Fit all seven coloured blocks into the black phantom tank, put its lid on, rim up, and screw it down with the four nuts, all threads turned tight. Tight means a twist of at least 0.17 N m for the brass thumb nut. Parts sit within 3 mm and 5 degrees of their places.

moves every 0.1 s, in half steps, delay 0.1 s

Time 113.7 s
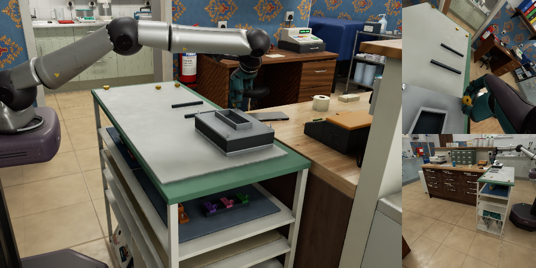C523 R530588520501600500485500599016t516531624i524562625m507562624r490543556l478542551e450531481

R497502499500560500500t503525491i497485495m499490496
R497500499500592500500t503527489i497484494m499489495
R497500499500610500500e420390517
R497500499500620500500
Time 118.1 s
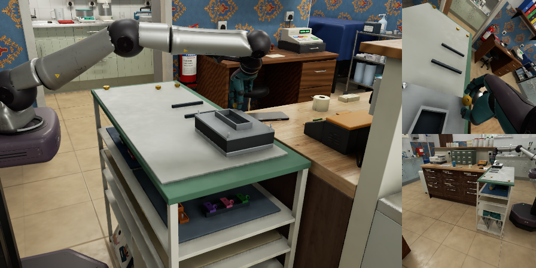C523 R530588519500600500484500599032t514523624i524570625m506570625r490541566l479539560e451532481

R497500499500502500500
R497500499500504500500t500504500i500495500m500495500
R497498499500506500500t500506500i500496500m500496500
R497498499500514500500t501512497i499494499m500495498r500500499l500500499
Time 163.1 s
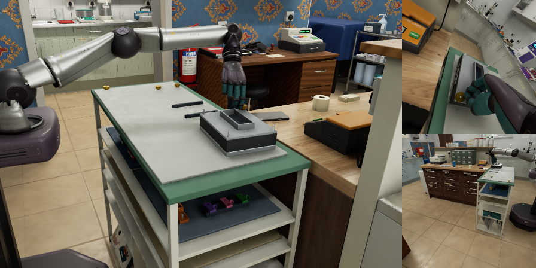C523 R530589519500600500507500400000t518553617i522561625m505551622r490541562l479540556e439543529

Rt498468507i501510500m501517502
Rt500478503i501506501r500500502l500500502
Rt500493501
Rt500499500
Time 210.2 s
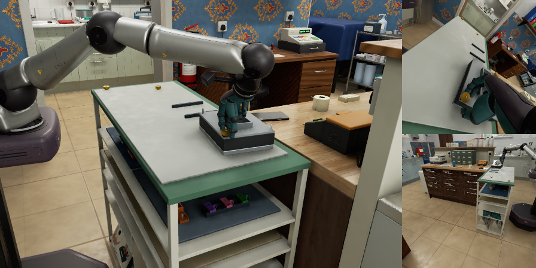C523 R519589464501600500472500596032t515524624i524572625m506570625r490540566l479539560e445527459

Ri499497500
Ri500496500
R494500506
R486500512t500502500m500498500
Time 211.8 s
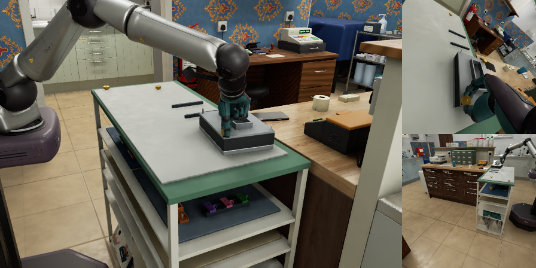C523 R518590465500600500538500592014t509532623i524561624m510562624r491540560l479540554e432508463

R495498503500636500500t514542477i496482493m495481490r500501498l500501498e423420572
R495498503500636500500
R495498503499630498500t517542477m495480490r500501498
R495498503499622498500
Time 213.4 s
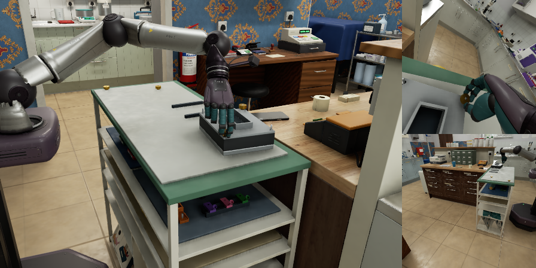C523 R516590465499600500494500400001t508543619i524564625m508553621r490543556l478542551e435536531

R505496502501554497500t512532482i496474490m497487494
R506496503502550499500
R506496503502548499500
R506498503502548499500t513530483i497476490m496485492
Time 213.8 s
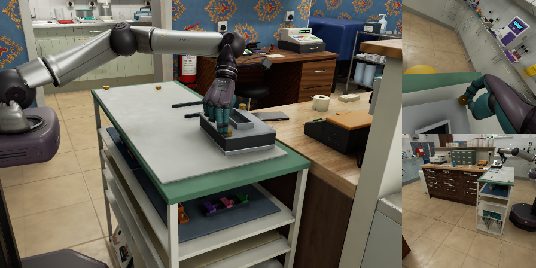C523 R516589465500600500463500407000t507546619i522560625m509554623r490543556l478542551e441541524

R506498503502546499500t512526486i498479492m496486493
R506500503502546499500t512522490i497481493m497486494
R506500506502546499500t509513495i496486495m500486494
R506500506502540499500t509507498i498488496m502487494
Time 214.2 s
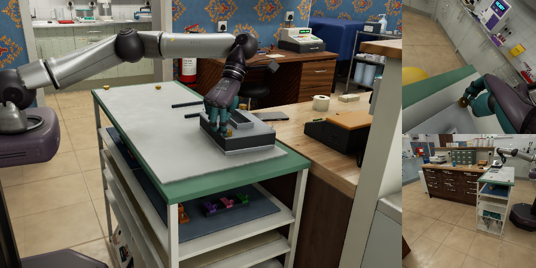C523 R516589464500600499437500422000t508554617i524557625m505558626r490543556l478542551e447543515

Rt508501501i498491497m500489496
Rt507496503i498494498m500491497
Rt507493504i498495498m499493497
Rt507490505i499496499m500493497
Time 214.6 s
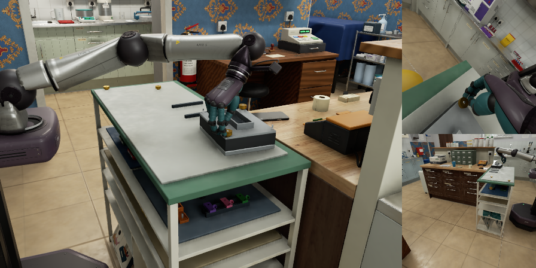C523 R516589465500600500429500429000t509553618i524557626m506560627r490543556l478542551e449544511

Rt507489505i499497499m500494497r499500501l500500501
Rt507488505i499498499m500495498
Rt506481506i500504500m500501499r500498503
Rt505473506i501511500m500508499r500498506l501498505
Rt504470507i501513500m500511499r501497506l501497506
Rt505465507i499510500l501498506
Rt507461508r500500502
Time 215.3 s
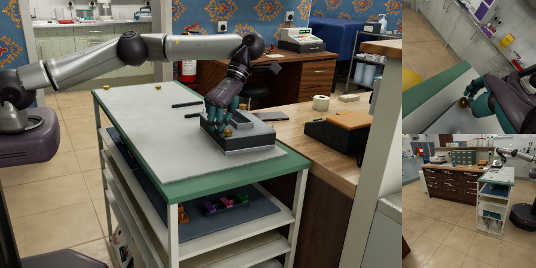C523 R516589465500600500429500429005t509549617i525569626m506569626r490540563l479539557e449544511

R507506505500500500500t510460506i499501500r500500502
Rt512470502l500500501
Rt502500500r500500502l500500501
Rt497512500
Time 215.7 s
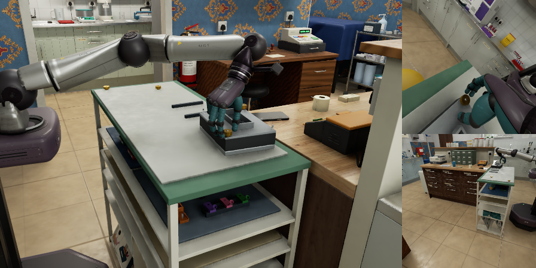C523 R517590466500600500429500429050t519506624i523571626m506571626r490539565l479539559e450545510

Rt496515500r500501501
hold
Rt499504500
hold
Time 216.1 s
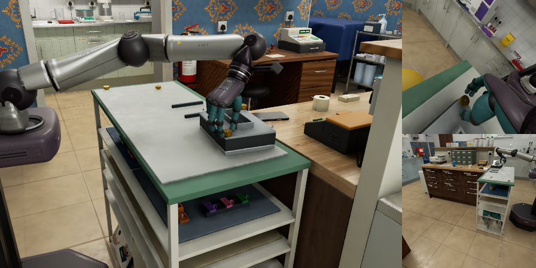C523 R517589465500600500429500429036t515521624i523571626m506571626r490540566l479539560e450544510

R499500498500488500500
R499498498500466500500e478498544
R497498499499440498500
R497496499499418498500
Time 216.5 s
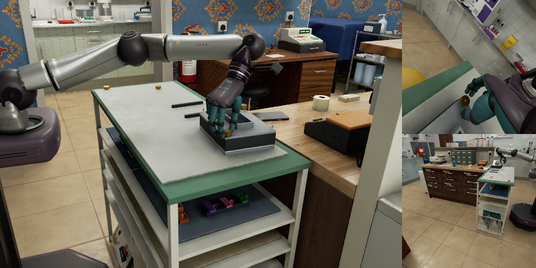C523 R517589465500600500438500421034t515522625i524571626m506571626r490540566l479539560e447544517

R497496499500404500500
R497496499500398500500
R497498499497402499500e430448559
R497500499497412499500
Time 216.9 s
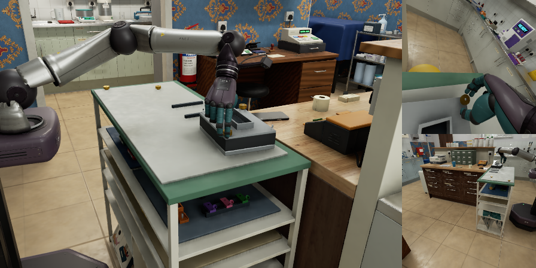C523 R517589465500600501490501400034t515522625i524571626m506571626r490540566l479539560e434535530

R497502499497432499500
R499500498499460498500
hold
hold
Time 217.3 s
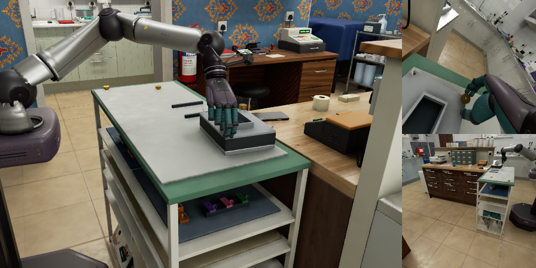C523 R517589465500600500527500404034t515522625i524571626m506571626r490540566l479539560e429528532

hold
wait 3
R498500496
R499500494
hold
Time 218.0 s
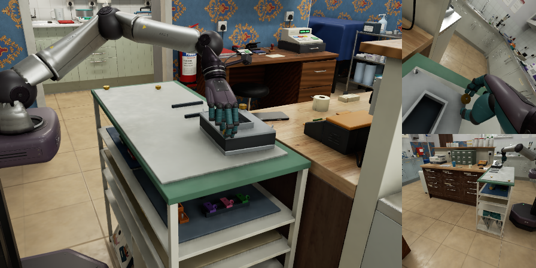C523 R517589465500600500528500404034t515522625i524571626m506571626r490540566l479539560e428528532

hold
hold
R504498498
R507498496t500506500i500494500m500493500
R507500496t500512500i500488500m500487500
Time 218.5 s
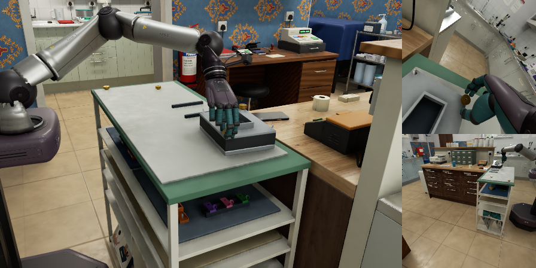C523 R518589465500600500528500404032t515523625i524570626m506570626r490540566l479539560e429529532

Rt500512500i500487500m500487500
Rt500505499i500497499m500497499
Rt503519493i499494497m499493495r500500498l500500498
R499500498t505536483i497486493m499486491r500500497
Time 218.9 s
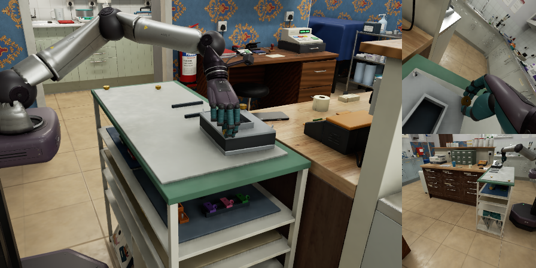C523 R518589465500600500528500404019t514529625i524563625m506562625r490540566l479539559e430529532

R499498498500504500500t507544476i497479491m499480489l501500497
R500496496500526500500t507542477m499481490r500500497
R503496496500548500500t507542477i496477490m498479489r500500497l501501497
R503496496498560501500
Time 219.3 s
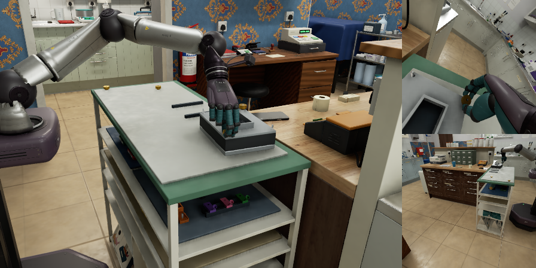C523 R518590465500600501515501401013t512533623i528560624m505561624r491540562l479539556e432532531

R501496493498558501500t510541477i493480491r499500497l500500498
R499496494500554500500l500500498
R499496494500550500500t514540478r500501497l500500498e541534466
R498496492500550500500t516539478i491481491l500501498
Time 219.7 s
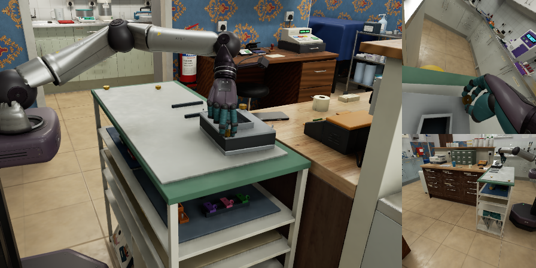C523 R518590465500600500482500402010t508535622i529558624m503560624r490540559l479540553e438539527

R498496492500548500500
R496496493500548500500i492479490r499501499l500501499
R499496494500548500500
R499496494500548500500t516541477i497475489m502483491r499501499l500501499
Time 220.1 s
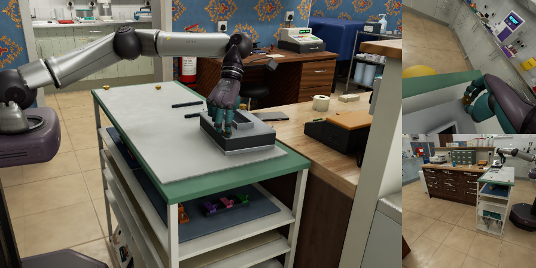C523 R518590465500600500456500410012t509533623i524562625m503559624r490541557l478541552e444543520

R499496494500546500500
R496496493501534502500
Rt516541477r500502499
hold
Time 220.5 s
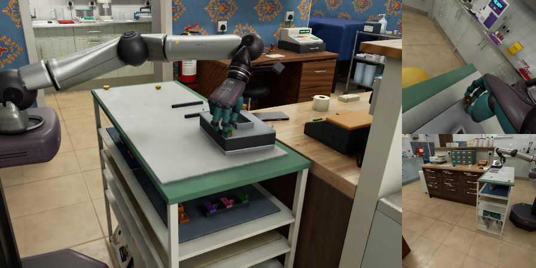C523 R519590465500600500439499421013t509533623i521563625m500558623r490542556l478542551e449545513

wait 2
Rt509523492i500486496m504491496
Rt499500500i500499500m500499500
Rt500498500i499502500m499502500
Rt500497500i498505500m498504500
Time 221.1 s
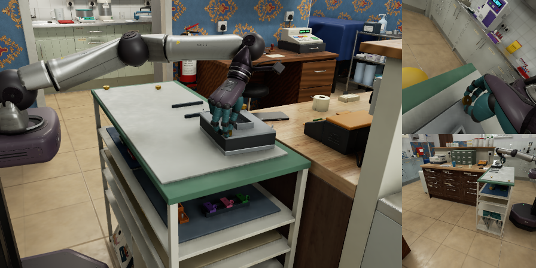C523 R519590465499600500438499422016t508530624i522563626m500558624r490543556l478542551e449545512

Rt503491500i499510500m499511501r500498502l500499501
Rt506491500i502508500m503510501r500499504l501497503
Rt506493500i502503500m505507501r500499505l501498505
Rt504499501i502499500m504503501r500499503l500499503
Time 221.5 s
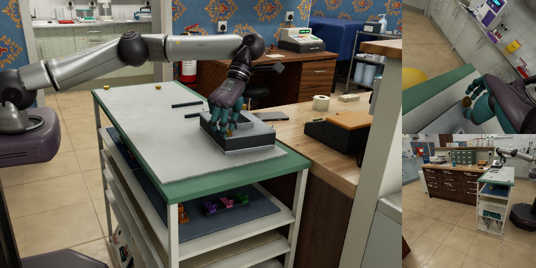C523 R518589464499600500437499422035t513521624i522572626m502569625r490542559l479539554e449545512

Ri501499500m503502501r500497504l500500502
Rm503501500r500498504l500500502
Rt500501500i501500500r500500505
Rr500500502l501500502
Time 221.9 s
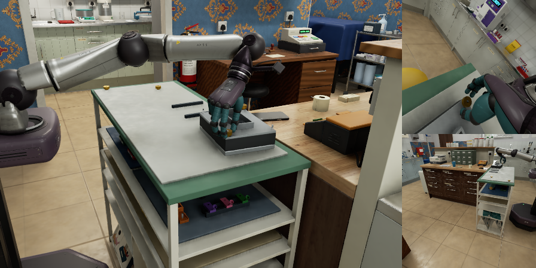C523 R518589464499600500437499422035t515522625i523571626m506571625r490539564l478539557e449545512

Rr500500502l501500502
hold
R493482504502498499500l500500502
R486452512502494499500l500500501
R484440516499492498500
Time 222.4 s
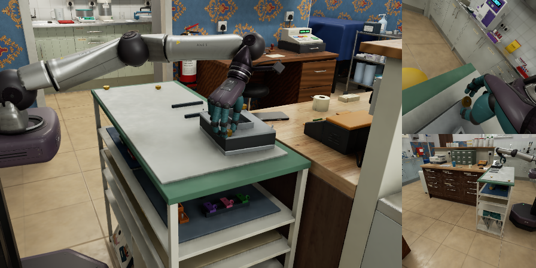C523 R518588465499600500438500422034t515522624i524571626m506571625r490540566l479539559e448543513

R488456511e485464506
Re491464491
Re494462481
Re494462476
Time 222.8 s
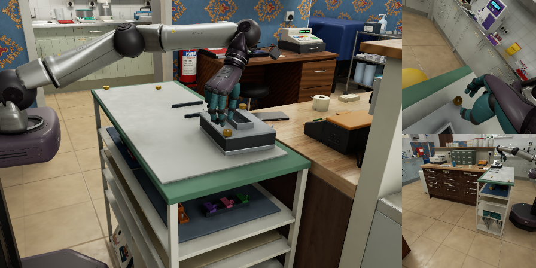C523 R516581467500600500440500420034t515522624i524571626m506571625r490540566l479539559e445536513

Re495466475
Re496468472
Re495470471
R482496521502490499500t500498500i500502500m500503500e472450499
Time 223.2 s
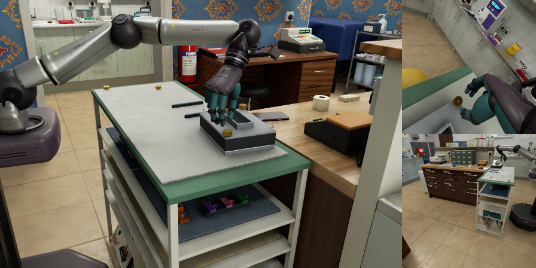C523 R516581467500600500440500420034t515522624i524571626m506571625r490540566l479539559e444530508

R450496559502472499500e428422548
R421496598500454500500m500502500e389404584
R402498617500444500500
R398498622500440500500
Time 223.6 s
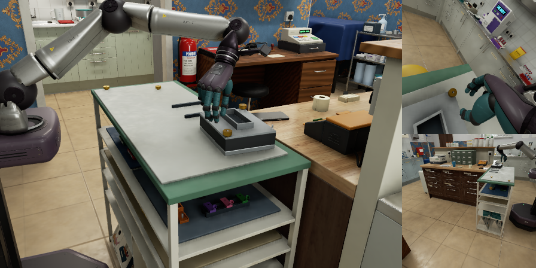C523 R508581478500600500456500410038t515520624i524573626m506574625r490540566l479539559e428514519

R398500622500440500500
R398500622500440500500
R398500622498440501500
R398498622498440501500
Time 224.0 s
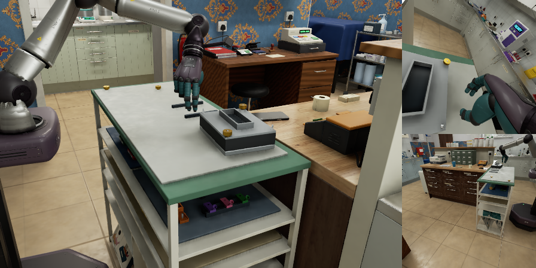C523 R491581500501600500491500400038t515520624i524573626m506574625r490540566l479539559e402501526

R398498622500440500500
R398500622501440502500
R400500621501440502500
R400500621500442500500
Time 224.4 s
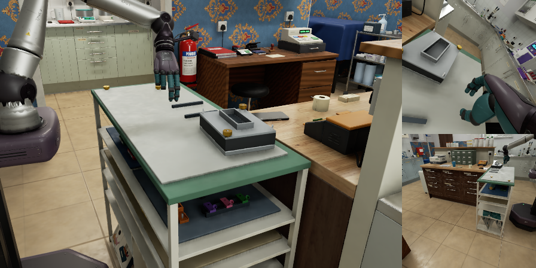C523 R473581522500600500528500404038t515520624i524573626m506574625r490540566l479539559e383493523

R400498621500442500500
R400498621500440500500
R400498621501440502500
R398500622501440502500
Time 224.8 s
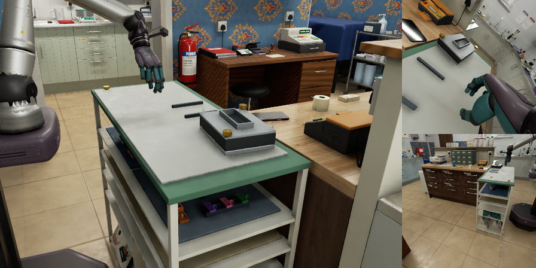C523 R456581544500600500560499420038t515520624i524573626m506574625r490540566l479539559e372489517

R398498622502440499500
R398498622502440499500
R400498621502440499500
R400500621500440500500
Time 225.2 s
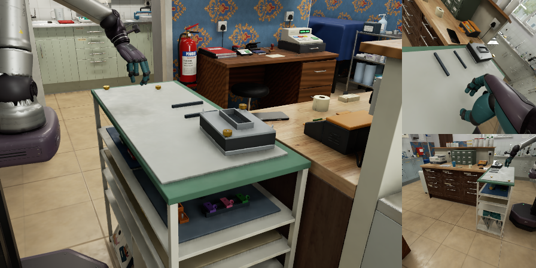C523 R438581566501600500585499447038t515520624i524573626m506573625r490540566l479539559e366488514

R401500623500440500500
R398500622501440502500
R398498622501440502500
R400498621502440499500
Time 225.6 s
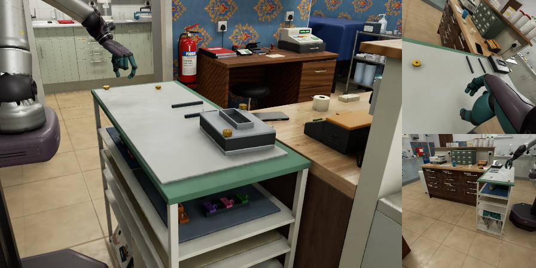C523 R421581588500600500598500481038t515520624i524573626m506574625r490540566l479539559e363490517

R401498623502440499500
R403502619502442499500
R408508610501446502500
R426524589501456502500
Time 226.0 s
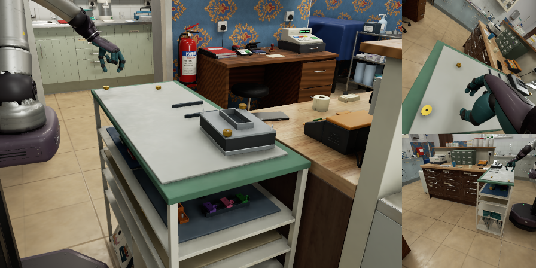C523 R404581610501600500598499517038t515520624i524573626m506574625r490540566l479539559e360493524

R452548558501470502500
R475566530502484499500
R492574511
R498564501
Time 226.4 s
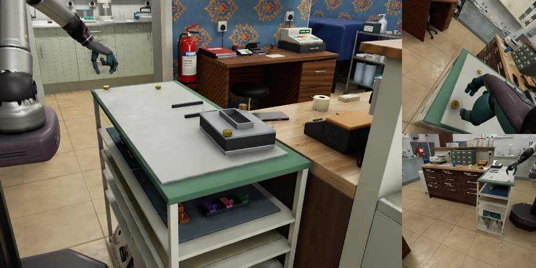C523 R395590620501600500594499534038t515520624i524573626m506574625r490540566l479539559e358498530

R501538497
hold
R501502497
hold
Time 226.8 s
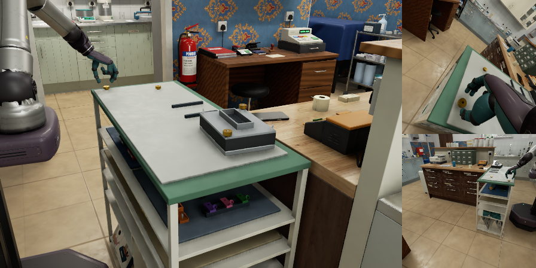C523 R395596620501600500594499535038t515520624i524573626m506574625r490540566l479539559e357500532

hold
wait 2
R503512496501500502500
R503526496499500503500
R503536496
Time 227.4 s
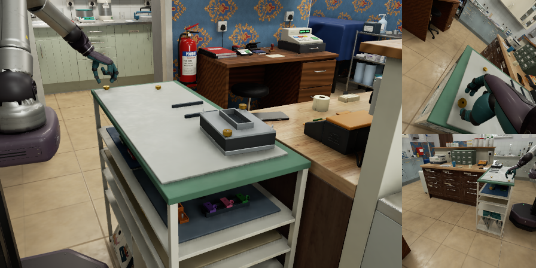C523 R395598620500600501594499534038t515520624i524573626m506573625r490540566l479539559e357500533

R501536497
R501524497
hold
hold
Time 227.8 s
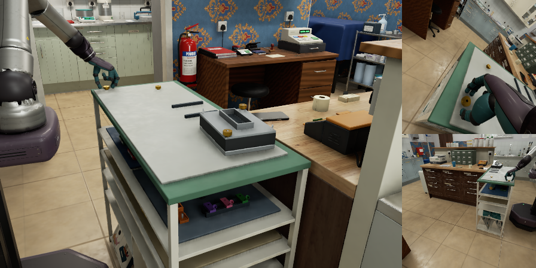C523 R396603620500600500594500534038t515520624i524573626m506574625r490540566l479539559e357502535

Rt500507500i500493500m500494500
Rt500513500i500487500m500488500
Rm500488500
Rt501511497i499494498m500495498r500501499l500500499
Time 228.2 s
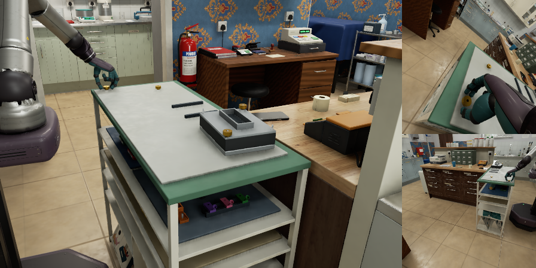C523 R396603620500600500594500534020t515529625i524563626m506564626r490540566l479539559e357502535

Rt503525490i498488495m499490495r500500497l500500498
Rt505539480i497481492m499483491l501500497
Rt505540479i497478491m499481491r500500497
Rt505539479i496476490m499479490r500500497l501501497
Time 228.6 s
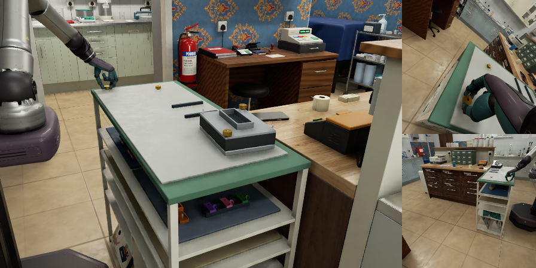C523 R396603620500600500594500534015t515533623i525563625m506564625r490540564l479539557e357502535

Rm499478489r500500497
Rt505536482i493480492m500479490r500500497l500501498
Rt506527488i491484494m501485493r500500497l500500498
Rt506520492i491487495m500490495l500500498
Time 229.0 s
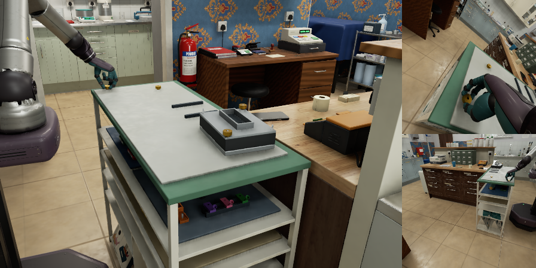C523 R396603620500600500594500534012t513535623i529562625m506563624r490540560l479540554e357502535

Rt503514495i495489496m500493497
Rt499505499i500495499m501498500r500500501l500500501
Rt497500500i503498500m501502501
Rt497498499i502501499m501504500
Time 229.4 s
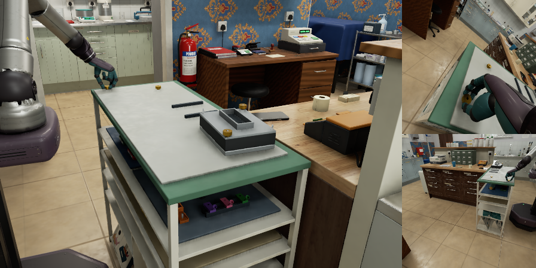C523 R396603620500600500594500534016t515533624i528564626m505563625r490540559l479540553e357502535

Rt499497499i501504499m501505500
Rt500488500i499511499m501512500r500500502l500500502
Rt501488501i496510500m500511500l501499503
Rt501492501i496505500m500504500r500500502l501498503
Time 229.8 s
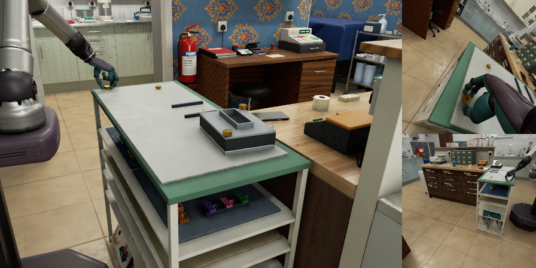C523 R396603620500600500594500534031t514526623i529571625m506572625r490540561l478540555e357502535

R499496498t501497501i496500500r500500502l501499503
R499480498r500500502l500500502
R499460498r500500502
R501448497r500500502l500500501
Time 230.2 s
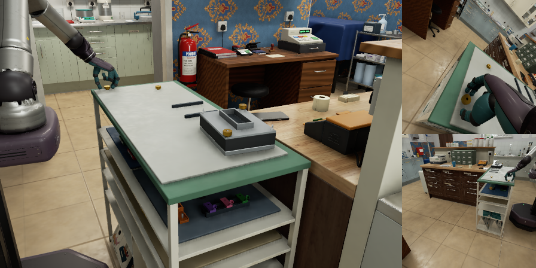C523 R396602620500600500594500534039t515520624i524573625m506573625r490540564l479539558e357501534

R501448497l500500501
R501464497r500501501
hold
hold
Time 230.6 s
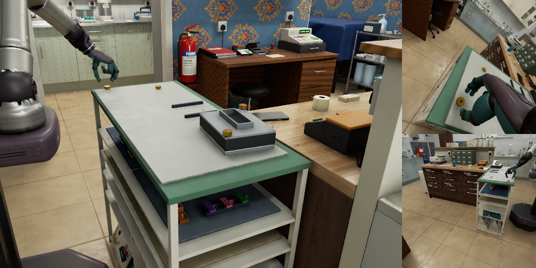C523 R396594620500600500594500534038t515520624i524573625m506573625r490540566l479539559e358499531

hold
R503508501
R506516503501500497500
R506516503
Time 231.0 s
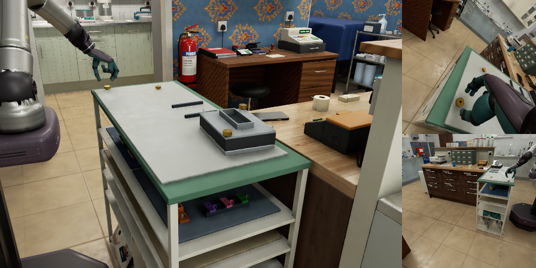C523 R396595621500600500594500534038t515520624i524573625m506573625r490540566l479539559e358499532

hold
hold
hold
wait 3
R497514499
